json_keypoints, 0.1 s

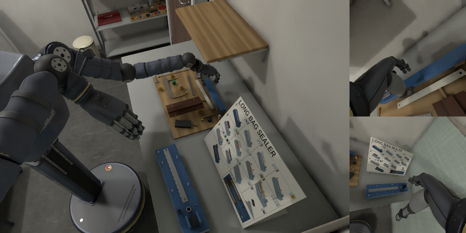R 440 29 439, 0 0 -100, 100 0 0, 96, tips 15 -12 123, 21 106 124, 4 106 125, -13 107 122, -28 104 102. L 595 613 74, 6 4 -100, -82 -56 -8, 46, tips 15 -16 124, 24 -77 125, 6 -78 125, -10 -40 66, -21 -39 60. Camera 728 -245 931, -24 55 -80, 95 30 -8
{"right": {"points": [439.9, 29.2, 558.6, 381.9, 29.3, 438.6, 497.9, 29.3, 438.6], "thumb": [14.9, -12.0, 123.1], "index": [21.1, 105.6, 124.2], "middle": [3.9, 106.3, 125.3], "ring": [-12.5, 106.7, 121.6], "little": [-28.1, 104.4, 102.2]}, "left": {"points": [587.7, 608.2, 194.1, 568.2, 594.4, 72.0, 622.5, 631.7, 76.9], "thumb": [15.0, -16.1, 124.0], "index": [24.1, -76.9, 125.0], "middle": [6.1, -77.6, 124.9], "ring": [-9.9, -40.4, 66.5], "little": [-21.3, -39.0, 60.1]}}

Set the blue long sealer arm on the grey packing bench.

{"left": {"points": [593.4, 611.6, 181.1, 567.2, 593.9, 60.7, 622.0, 631.6, 61.6], "thumb": [15.2, -15.8, 124.0], "middle": [6.0, -77.8, 124.9], "ring": [-9.9, -40.4, 66.6], "little": [-21.1, -39.1, 60.2]}}
